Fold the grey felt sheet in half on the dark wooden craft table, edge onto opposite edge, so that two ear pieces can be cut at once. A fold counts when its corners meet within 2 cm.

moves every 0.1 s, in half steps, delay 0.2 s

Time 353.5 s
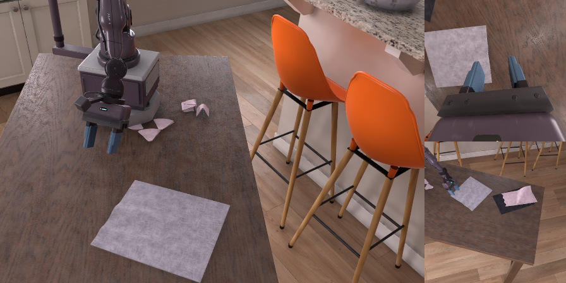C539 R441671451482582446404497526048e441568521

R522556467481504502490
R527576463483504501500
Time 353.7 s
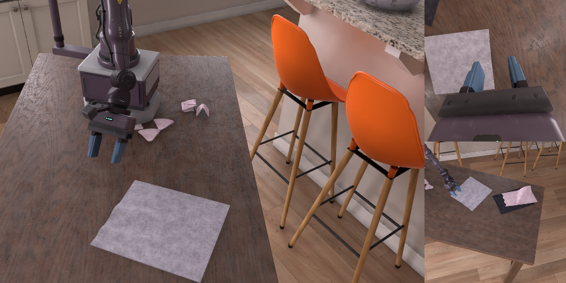C539 R443676448480578441404496528048e444572515

R528590465486504498500
R521584472490504498500
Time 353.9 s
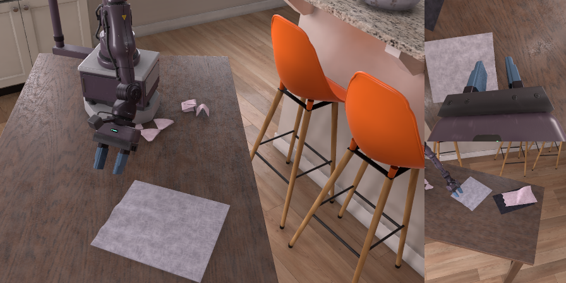C539 R446683444478574436404497529038e444577508

R515564483
R508532494
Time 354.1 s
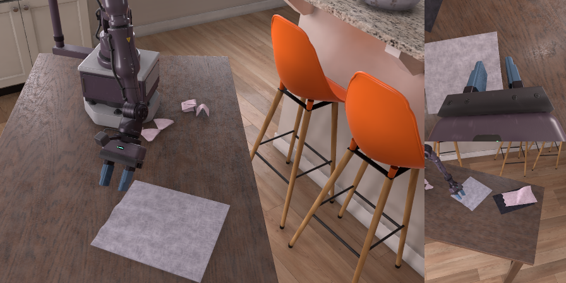C539 R448693441478571433405499531038e445586500

R502508499500500500497
R500500500500500500497
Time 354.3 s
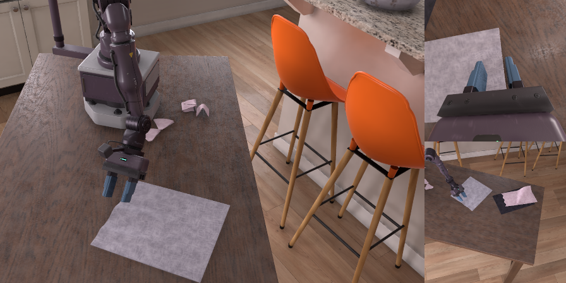C539 R450699439477570433405500532038e446593495

hold
hold
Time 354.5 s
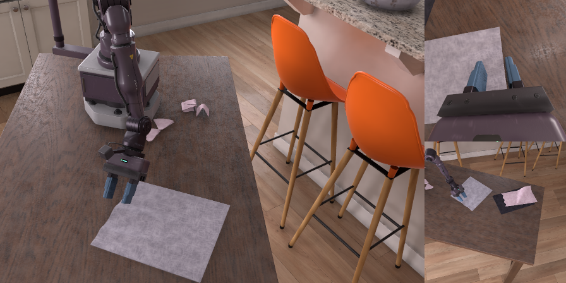C539 R450699439477570432405500532035e447594494

hold
R500516500
R500532500
R500538500
